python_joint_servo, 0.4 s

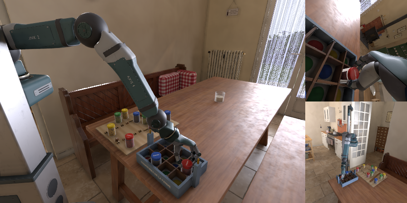R joints 99 76 77 -13 -27, -48 -646 821, -29 -6 -95, 21 -98 0, 39, tips 15 19 124, 24 73 126, 6 74 125. Torso joints 793. Base. Camera -525 -482 1303, 92 -6 -39, -7 -100 -2
arm.servo_j([1.733, 1.322, 1.351, -0.235, -0.479])
arm.gripper.move(0.039)
arm.move_thumb(0.015, 0.019, 0.124)
arm.move_index(0.024, 0.073, 0.126)
arm.move_middle(0.006, 0.074, 0.125)
torso.move(0.793)
base.move(0.000, 0.000, 0.000)

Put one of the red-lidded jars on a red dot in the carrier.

arm.servo_j([1.733, 1.328, 1.346, -0.237, -0.479])
arm.gripper.move(0.047)
arm.move_thumb(0.015, 0.015, 0.124)
arm.move_index(0.024, 0.079, 0.126)
arm.move_middle(0.006, 0.078, 0.125)
base.move(0.000, 0.000, 0.001)
